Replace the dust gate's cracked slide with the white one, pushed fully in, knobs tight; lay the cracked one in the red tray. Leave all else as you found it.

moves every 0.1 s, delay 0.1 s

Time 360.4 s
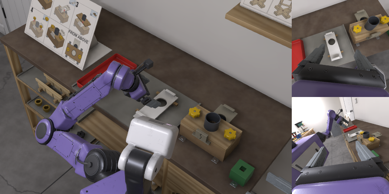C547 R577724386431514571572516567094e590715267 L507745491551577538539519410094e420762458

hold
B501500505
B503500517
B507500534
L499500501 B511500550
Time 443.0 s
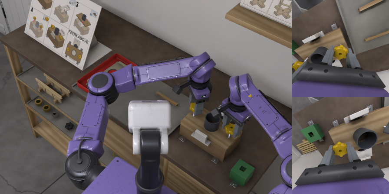C547 R577765465500600500437500578040e601707384 L547765490500600500472500596040e466727478

R500506499 L499506500
R500507500 L500507499
R500508500 L500508499
R499508500 L500508499
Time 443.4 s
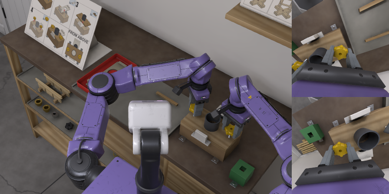C547 R577767464500600500437500578040e601708384 L547767490499600500472500596040e466728479

R499508499 L500508500
R500508499 L500508500
R500507499 L500508500
R500507500 L500507500
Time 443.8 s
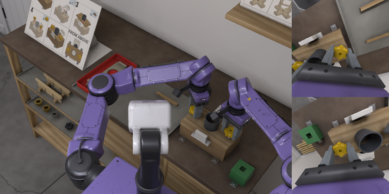C547 R577769464500600500437500578040e602709384 L547769490499600500472500596040e466729479

L500505500
hold
hold
hold
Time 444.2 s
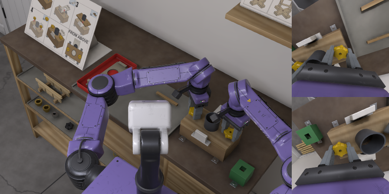C547 R577771464500600500437500578040e602710385 L547771490499600500472500596040e465730479

hold
R500500500500522500500 L500501500500523500500
R500500500500545500500 L500501500500546500500
R500501500500566500500 L500501500500566500500e498493499
R500501500501575500500 L500501500500574500500
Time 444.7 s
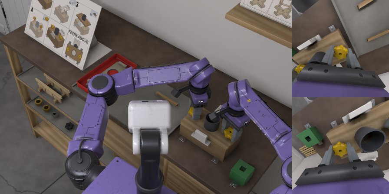C547 R577771464500600500458500591040e602710385 L547771490499600500497500600040e465729479

R500501499501578500500 L500501500499577500500
R500501499501578500500 L500501500499578500500
R500501499500578500500 L500501499500579500500
R500501499500578500500 L500501499499579500500
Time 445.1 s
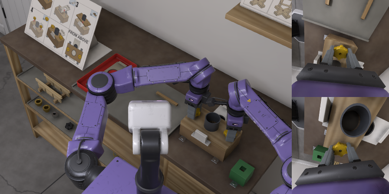C547 R577771464500600500527500596040e602710385 L547771490500600500562500578040e465727478

R500501499500579500500 L500501499499579500500
R500501499500579499500 L500501499500579500500
R500501499500579499500 L500501499500579500500
R500501499500579499500 L500501499500579500500
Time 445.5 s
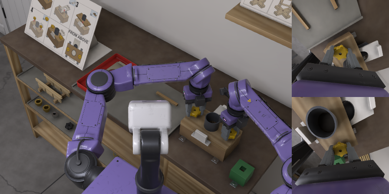C547 R577771465500600500589500546040e603711385 L547771490500600501600500507040e464723478

R500501499500579499500 L500501499500579500500
R499501499500579499500 L499501499500578501500e500495499
R499501499500579499500 L499501499500578501500
R499501499500579499500 L499501499500578501500
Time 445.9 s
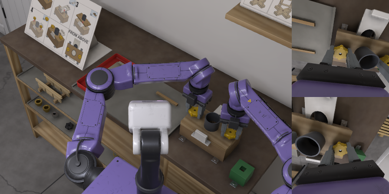C547 R577771465500600500590500456040e603711385 L547771490500600501565500424040e464721477

R499501499500578499500 L499501499500579500500
R499501499500578500500 L499501499500579500500
R499501499500578500500 L499501499500579500500
R499501499500579500500 L499501500500579501500
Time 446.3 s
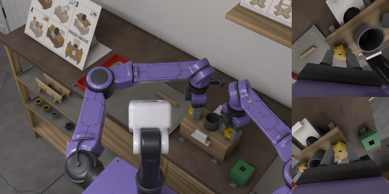C547 R577771464500600500528500404040e604712385 L547771490501600500488500401040e464718476

R499501499500579500500 L499501500500579500500
R499501499500579500500 L499501500500579500500
R499501499500579500500 L499501500500579500500
R499501499500575500500 L499501500500575500500
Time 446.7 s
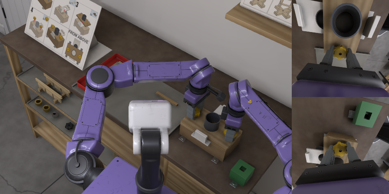C547 R577771464500600500457500410040e604713385 L547771490501600500425500434040e464717476

R499501499500556500500 L499501500500556500500
hold
hold
hold
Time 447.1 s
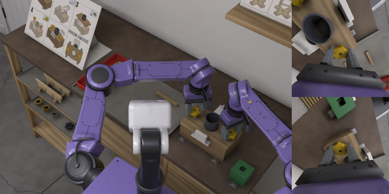C547 R577771464500600500411500455040e604713385 L547771490500600499400500494040e464715475

hold
hold
R500500500 L500500500
hold
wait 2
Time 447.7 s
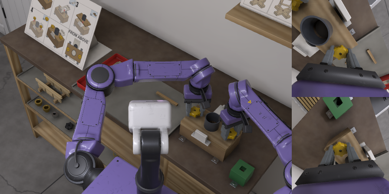C547 R577771464500600500409500458040e604713385 L547771490500600500400500498040e464715475

R500500500500500500514 L500500500500500500514
hold
hold
hold
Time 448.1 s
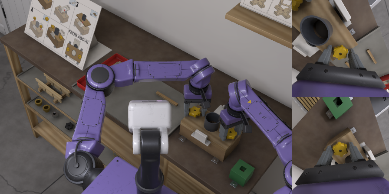C547 R577771464500600500409500458054e604713385 L547771490500600499400500498054e464715475

R500500500500498500500 L500500500500498500500
R500500500500481500500 L500500500500481500500
R499500499500459500500 L500501500500458500500
R499500499500438500500 L500500500500438500500
R499500499500427500500 L500500500500427500500
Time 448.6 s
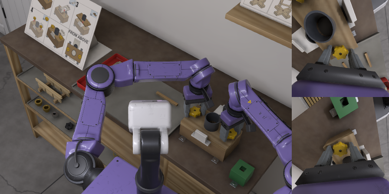C547 R577771464500600500421500439054e604713385 L547772490500600499403500476054e464715475

R500500500500422500500 L500500500500423500500
R500500500500421500500 L500500500500421500500
R500500500500421500500 L500500500500421501500
R500500500500421500500 L500500500500420501500
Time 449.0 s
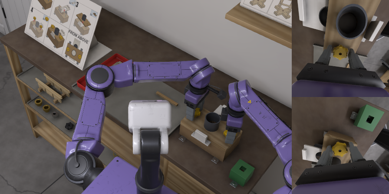C547 R577771464500600500499500400054e604712385 L547772490500600500460500409054e464717476

R500500500500421500500 L500500500500420500500
R500500500500420500500 L500500500501420500500e499509503
R500500500500420499500 L499500500501421500500
R500500500500420499500 L499500500500421500500
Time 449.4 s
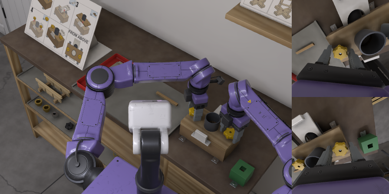C547 R577771464500600500566500425054e603712385 L547771490500600500531500405054e464718476

R500500500500420500500 L500499500500421500500
R500500500500421500500 L500500500500420500500
R500500500500421500500 L500500500500420501500
R500500500500421500500 L500500500500420501500
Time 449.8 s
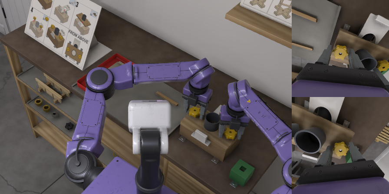C547 R577772464500600500600500499054e603711385 L547772490500600500591500460054e464721477

R500500500500420500500 L500499500500421500500
R500500500500420500500 L500500499500421500500
R500500500500420500500 L500500499500421500500
R500499500499422500500 L500500500500422500500e501513503
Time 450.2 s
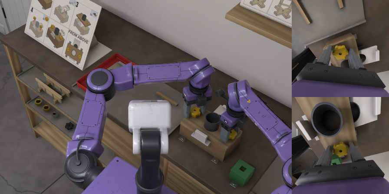C547 R577772464500600500559499581054e603711385 L547771490500600500587500550054e464723478

R500499500499439500500 L500500500500439501500
L500500500500462501500
R500500500500483500500
R500500499500494500460 L500500499500494500460
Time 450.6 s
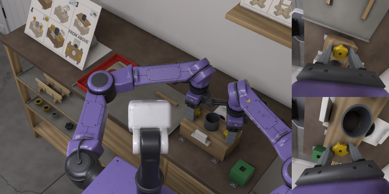C547 R577771464500600500512500599054e603711385 L547771490499600500551500586054e465726478

R500500499500498500460 L500499500500498500460
R500500499500500500460 L500500500500500500490
R500500499500500500490 L500500500500500500490
R500500499500502500490 L500500500500502500490
R500500499500519500490 L500500500500519500500
